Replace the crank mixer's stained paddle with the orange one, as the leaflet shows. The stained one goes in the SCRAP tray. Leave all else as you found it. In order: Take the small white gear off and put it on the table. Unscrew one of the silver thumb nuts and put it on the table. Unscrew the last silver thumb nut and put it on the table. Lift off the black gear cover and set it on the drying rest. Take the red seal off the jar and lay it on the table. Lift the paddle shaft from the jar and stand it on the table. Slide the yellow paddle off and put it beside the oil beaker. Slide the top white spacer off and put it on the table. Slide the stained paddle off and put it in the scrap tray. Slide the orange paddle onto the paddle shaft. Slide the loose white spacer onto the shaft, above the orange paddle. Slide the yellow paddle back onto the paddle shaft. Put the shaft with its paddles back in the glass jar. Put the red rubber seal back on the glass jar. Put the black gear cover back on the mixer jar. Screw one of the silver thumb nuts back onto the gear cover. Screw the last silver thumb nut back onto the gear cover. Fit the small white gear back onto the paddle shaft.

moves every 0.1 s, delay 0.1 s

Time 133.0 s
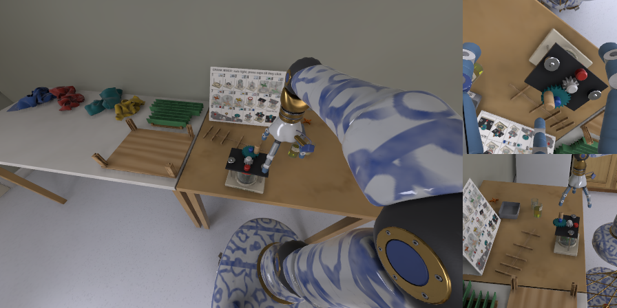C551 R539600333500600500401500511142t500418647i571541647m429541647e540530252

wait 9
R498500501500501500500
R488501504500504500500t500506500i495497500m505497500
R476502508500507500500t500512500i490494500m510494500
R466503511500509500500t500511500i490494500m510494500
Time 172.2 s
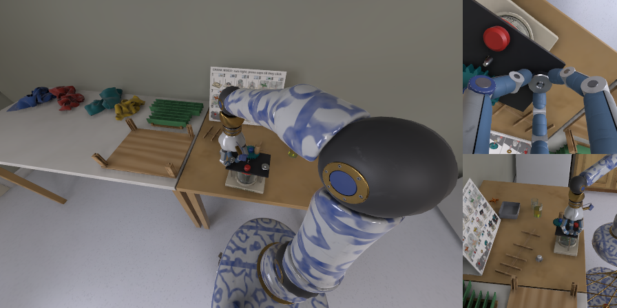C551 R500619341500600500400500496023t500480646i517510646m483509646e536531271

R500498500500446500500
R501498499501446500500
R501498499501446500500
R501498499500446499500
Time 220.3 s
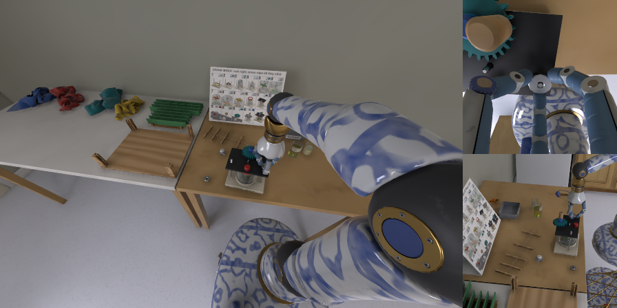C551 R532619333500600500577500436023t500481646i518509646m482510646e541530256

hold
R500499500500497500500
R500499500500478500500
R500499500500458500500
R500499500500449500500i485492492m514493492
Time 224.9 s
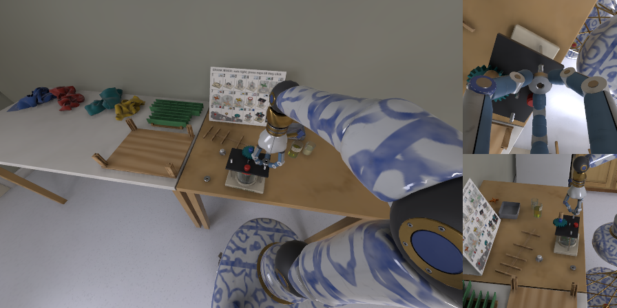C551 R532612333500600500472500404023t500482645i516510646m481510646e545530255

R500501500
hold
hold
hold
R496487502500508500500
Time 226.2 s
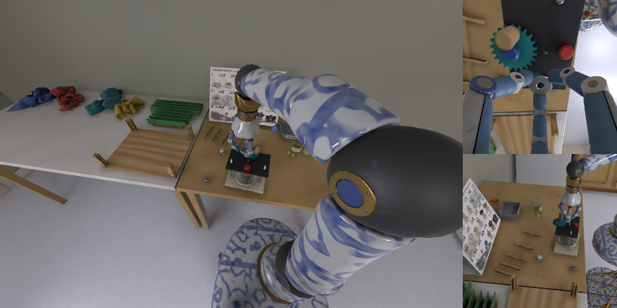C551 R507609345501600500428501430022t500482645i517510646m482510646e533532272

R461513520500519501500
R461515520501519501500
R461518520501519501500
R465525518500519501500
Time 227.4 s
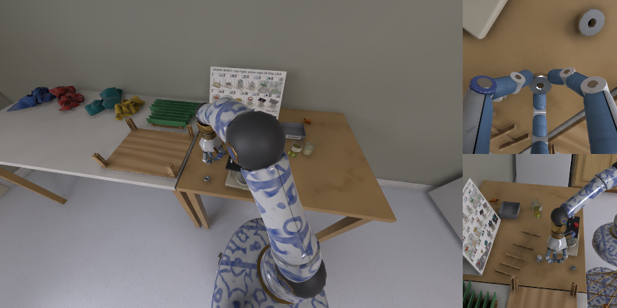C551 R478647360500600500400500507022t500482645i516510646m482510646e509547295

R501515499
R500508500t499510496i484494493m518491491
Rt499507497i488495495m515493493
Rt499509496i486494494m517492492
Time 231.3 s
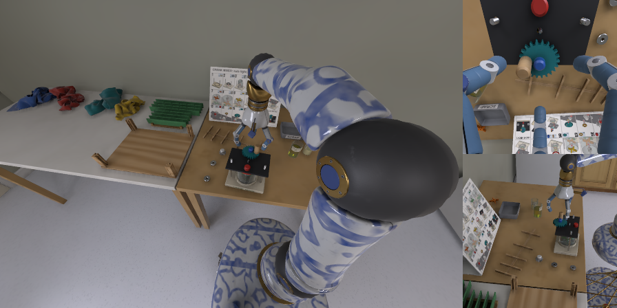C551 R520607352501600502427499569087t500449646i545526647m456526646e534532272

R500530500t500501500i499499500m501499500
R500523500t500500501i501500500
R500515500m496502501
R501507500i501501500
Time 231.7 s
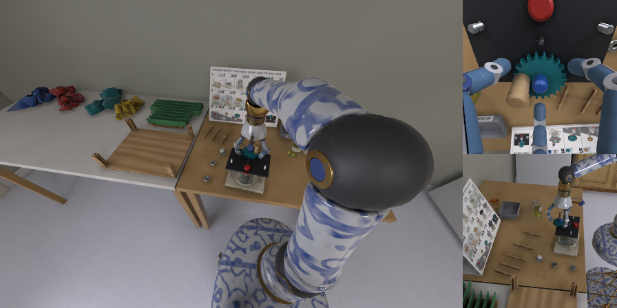C551 R520619352501600502427499569080t500451647i542524646m459524646e533532274

hold
R500500500
Rt500503500i497499501m503499500
Rt500505500i496497501m504498500
Ri496497500m504498500
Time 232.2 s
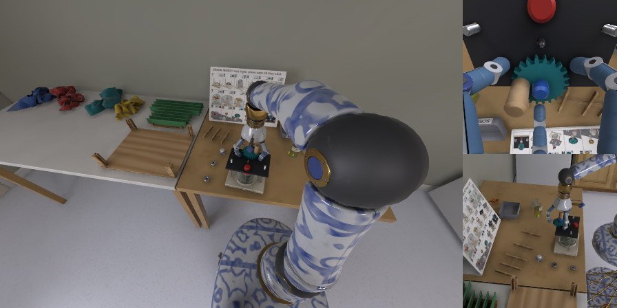C551 R520620352501600502427499569080t500452647i542524647m459524647e533532274

Rt500505500i496497500m504498500
Rt500505500i495498500m504497500
Rt500506500i495498500m504497500
Rt500506500i495498500m505497500
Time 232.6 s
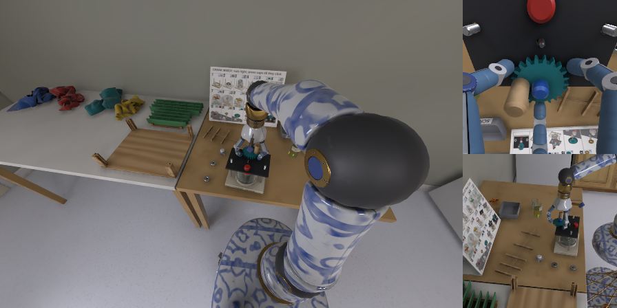C551 R520620352501600502427499569069t500458647i538522647m463521647e533532274

R500501500t500501500i499500500m501500500
Rt500507498i492495498m508495498
Rt500513496i484490496m517491495
Rt500519494i477486493m523487492
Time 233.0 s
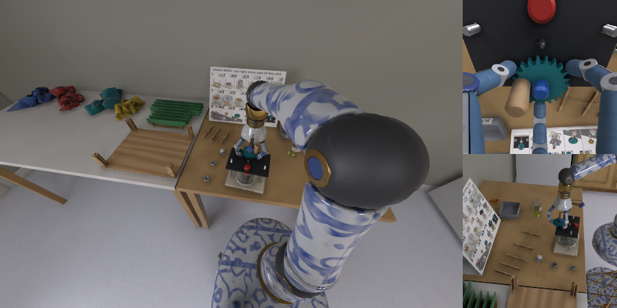C551 R520620352501600502427499569066t500460647i537522646m465520647e533532274

Rt500517495m521489493
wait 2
R500500500m520490494
R500499500
R500498501497500501500e493501505
R500495502494500501500
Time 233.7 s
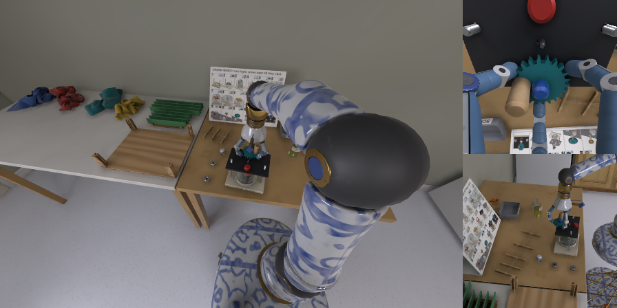C551 R520620352500600502427499569062t500462646i536521646m467518646e532532275

R500491502495500501500
R501487500i478486493m520491494
R500484499
R500484500
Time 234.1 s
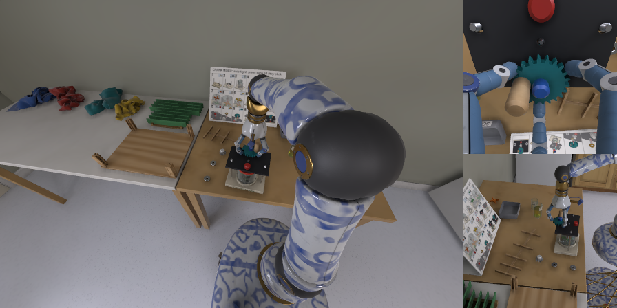C551 R520616352499600496427502569062t500462646i536521646m467518646e531533276

R500488500
hold
hold
Rm520492494
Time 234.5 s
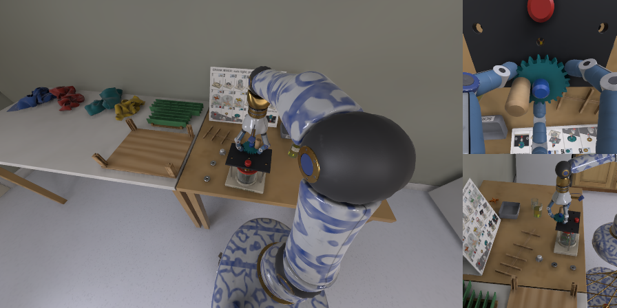C551 R520612352499600497427502569062t500462646i537521646m467518646e531533275

R501498502
R503493511500502500500
R505489523500503500500
R508498535499504500500
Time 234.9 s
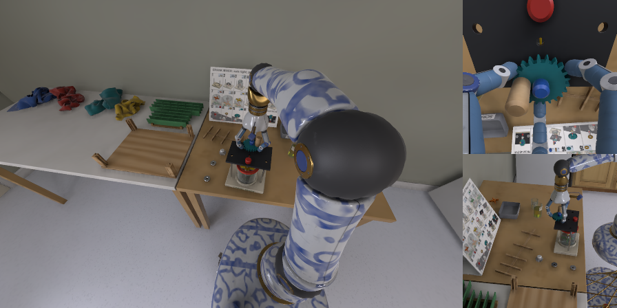C551 R521610357499600497429502570062t500462646i537521646m467519646e529534279

R510511543499504500500
R511519546500504501500
R511522545501503501500
R511523544501503500500
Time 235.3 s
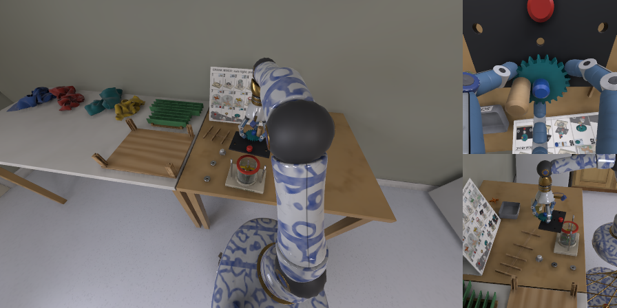C551 R525616375498600495433502574062t500462646i537521646m467519646e524543298

R510524543501504500500
R510527541501504501500
R510532537501504501500m521493494
R507538529501504500500
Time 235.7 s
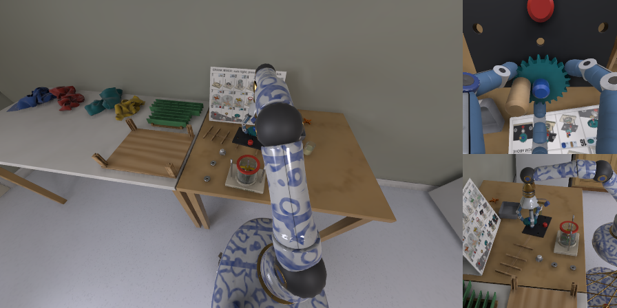C551 R529628393498600495437502578062t500462646i537521646m467519646e525556315

R505541521501504500500e498526522
R503536512501503501500
R501530505501502501500
R500520500
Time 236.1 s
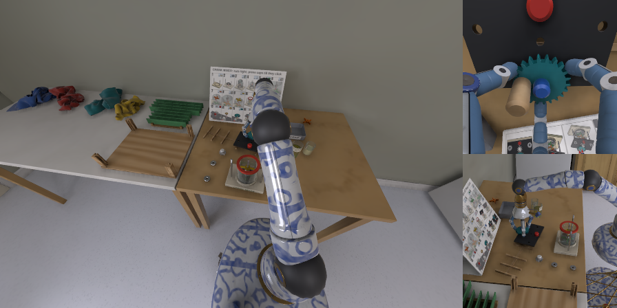C551 R531644399497600496441502580062t500463646i537521647m468520646e524565322

R500513499
R500506500
R500502500500501500500
hold
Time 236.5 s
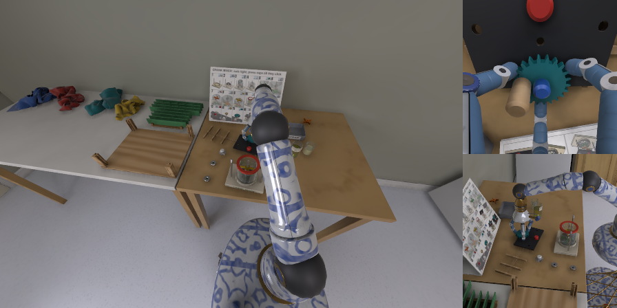C551 R531647399497600496441501581062t500463646i538521647m468520646e524565323

hold
R500501500
Rt501511497i482491495m514494496
Rt500504499i494497499m505498499
R501500499t500499500i501500500m499500500
Rt500499500i501500500m499500500
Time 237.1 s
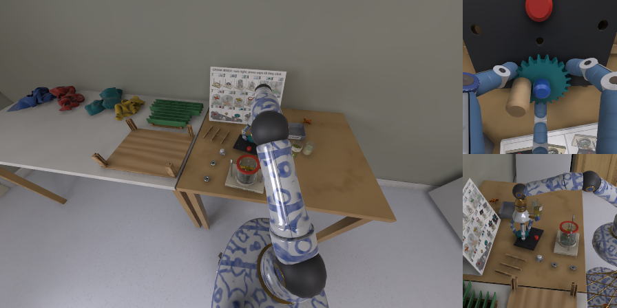C551 R531647399497600496441501581065t500462646i539522647m467520646e524565323

Rt500498500i501500500m499501500
R500501500t500498500i501501500m498501500
Rt500493500i504503500m494503500
Rt500487500i510506500m488506500
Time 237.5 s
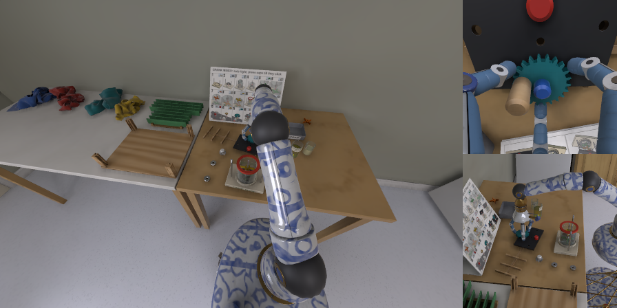C551 R531647399497600496441501581070t500459646i541523647m465522646e524565323

Rt500488500i508505500
Ri504503500
Ri499500500
hold
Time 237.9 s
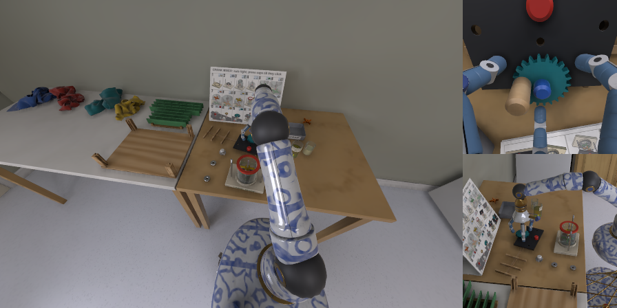C551 R531647399497600496441501581091t500447646i547527647m454527646e524566323

Rm500500501
R500499500
R500497500
R500488500
R500477497500499500500
R497468486501498499500
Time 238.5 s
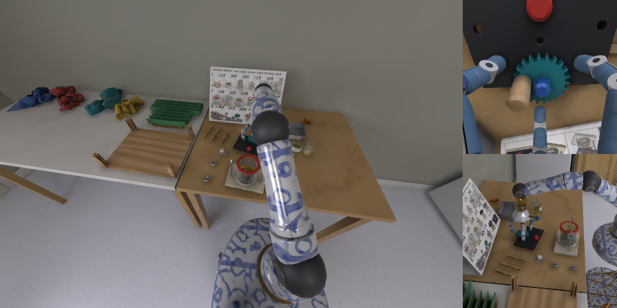C551 R531644399497600496441502581090t500447646i546527647m454527647e524564321

R493464473501497499500
R490467460500496499500
R489473453500496499500
R488477450500496499500
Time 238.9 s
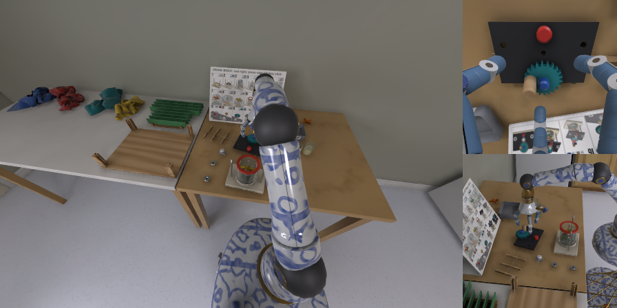C551 R528631389498600498438501579090t500447646i546527647m454527647e523553311

R488479449500496499500
R488480449500496499500
R488480448499496499500
R488480448499496500500
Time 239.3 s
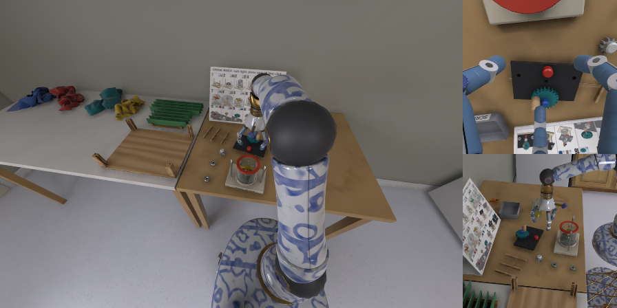C551 R523621364499600500433500574090t500447646i546527647m454527647e527536284

R488480449500496500500t500497501i502501500m497501500
R489481453500496499500t500492501i507504500m492504500
R491485460499496499500
R495492477t500495500
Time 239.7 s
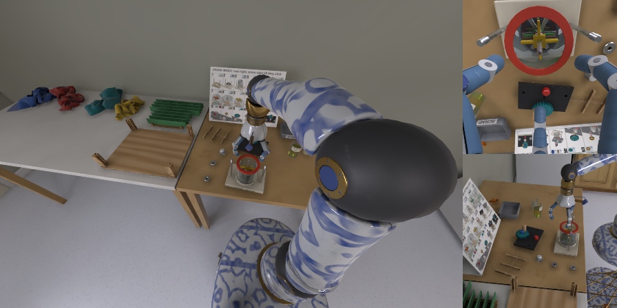C551 R518613344500600501429499570100t500442647i550529647m450529647e538530265

R498497492
hold
hold
R500512500t500501500i499500500m501499500
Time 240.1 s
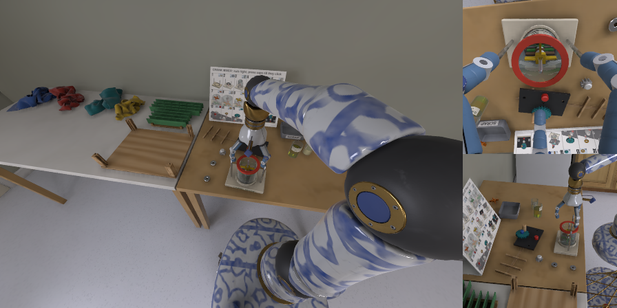C551 R517612340500600500428500569106t500439647i553530647m447531647e539530264

R499524500
R499527500
R500523500
R501518500
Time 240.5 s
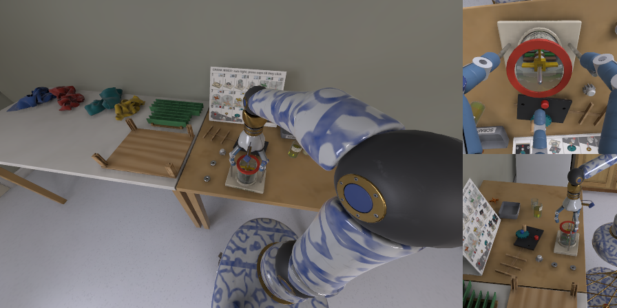C551 R517621340500600499428500569105t500440647i552531647m448530647e536531267

R500512500
R500506500
hold
hold
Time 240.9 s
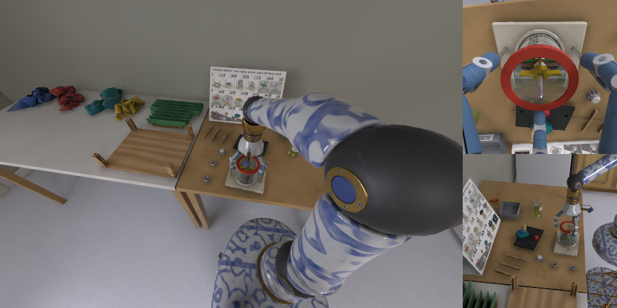C551 R517626340500600500428500569105t500440647i552531647m448530647e536531268

Rt500502500i498499500m502499500
Rt500504500i496498500m503498500
Ri496498500m504498500
Rt500503500i496497500m504498500
Rt500502500i496497500m504498500
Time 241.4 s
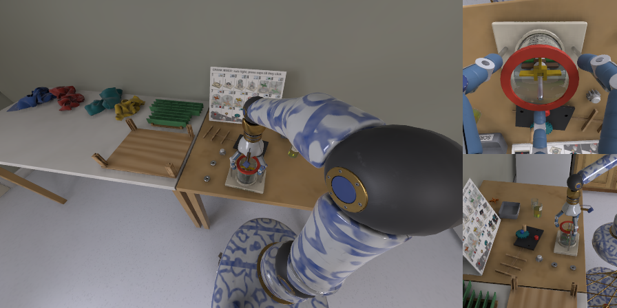C551 R517626340500600500428500569097t500443647i549528647m451528647e536531268

Rt500502500i496497500m504498500
Rt500502500
Rt500503500i500501500m500500499
Rt500503500i500501500m499500500
Rt500501500i497499500m503499500
Rt500503500i492495500m508495500
Rt500507500i487492499m513493499
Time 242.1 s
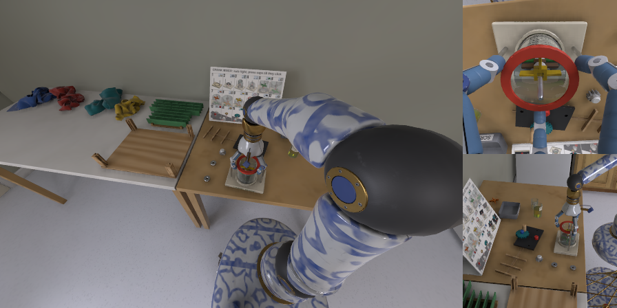C551 R517626340500600500428500569090t500446647i545526647m454526647e536531268

Ri487492499m513493499
R500499499t500508500
R500492499t500508499i489494499
R500483500
R500475500
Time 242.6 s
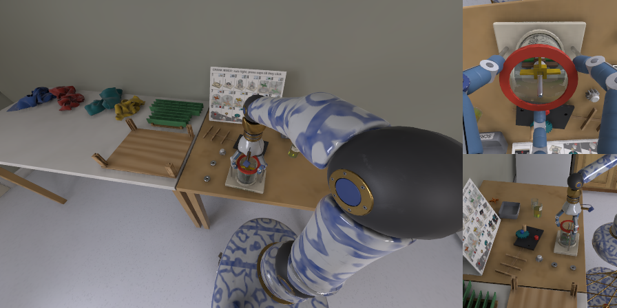C551 R517622340500600500428500569089t500446647i545525647m454526647e537531267

R500472500
R500481500
R500493500
hold
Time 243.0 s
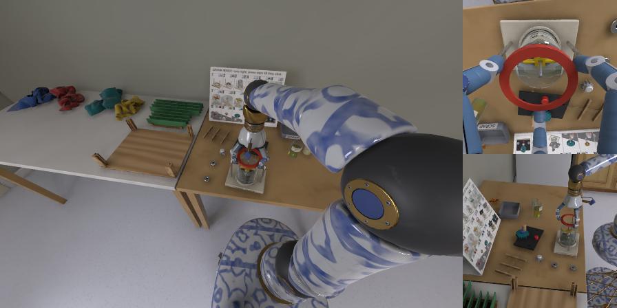C551 R517614340500600500428500569089t500446646i545525647m455526647e538530264

hold
R494494512500495500500
R487490525500491500500
R480499535500490500500
R473511537500490500500e466511534
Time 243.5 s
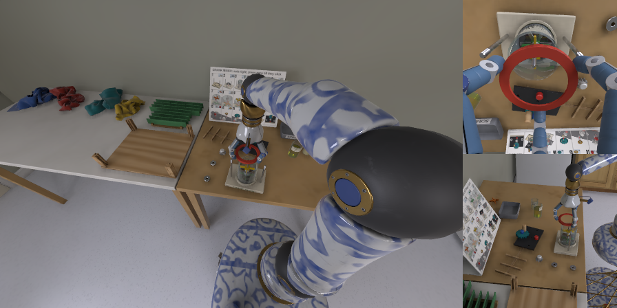C551 R513612347500600500422500563089t500446646i545525647m455526647e532532272

R467521532501489500500
R462526524501489500500
R460527512501489501500
R457528502501489501500
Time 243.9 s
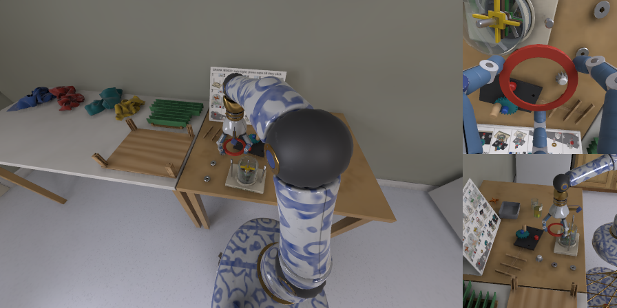C551 R499621359501600499413501550089t500446646i545525647m455526647e519538285

R457528491501490501500
R460530484501490500500
R466533480501489500500
R473535481500489501500
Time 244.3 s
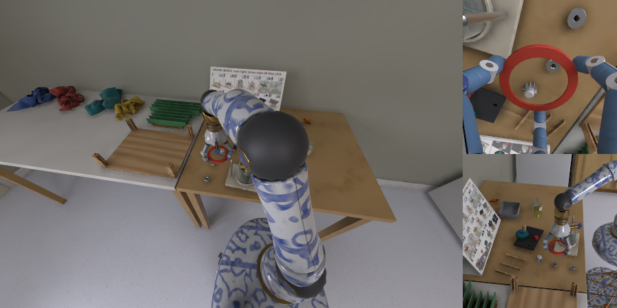C551 R481634355501600500407501536089t500446646i545525647m455526647e512541286

R483534486500491501500
R492530493500494501500
R498522497500497501500
R500514500e494504502
